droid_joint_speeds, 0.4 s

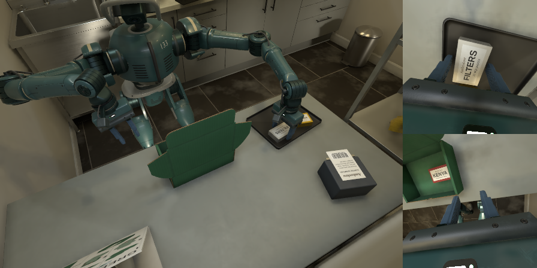R joints 121 53 -100 105 -70 86 54, 454 -205 982, 17 17 -97, -2 -98 -18, 41. L joints 97 41 -102 59 -82 87 -68, 587 351 826, 0 0 -100, -100 -8 0, 70. Torso joints 246. Base. Camera 999 -190 1542, -59 26 -76, 46 89 -5

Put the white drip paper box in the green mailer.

[0.00, 0.00, 0.00, 0.00, 0.00, 0.00, 0.00, 0.62, 0.00, 0.00, 0.00, 0.00, 0.00, 0.00, 0.00, 0.38, 0.000, 0.000, 0.000, 0.000]
